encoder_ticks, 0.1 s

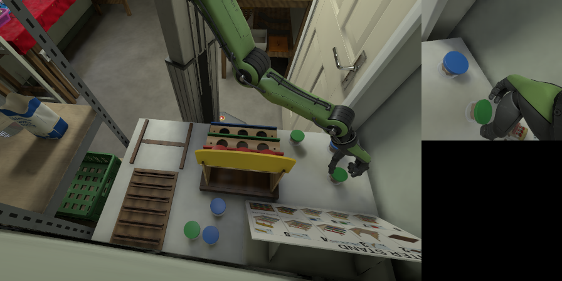R joints 31 0 53 -46 -40, 655 -184 73, 13 -40 -91, 85 52 -10, 56, tips 15 11 125, 24 82 125, 6 82 125, -10 40 66. Torso joints 861. Base. Camera 473 -637 741, -33 40 -85, 82 57 -6
2399,2052,2650,1530,1587,56,15,11,125,24,82,125,6,82,125,-10,40,66,861,0,0,2048

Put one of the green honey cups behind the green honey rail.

2406,2051,2620,1552,1587,56,15,11,125,23,82,125,6,82,125,-10,40,66,861,0,0,2048
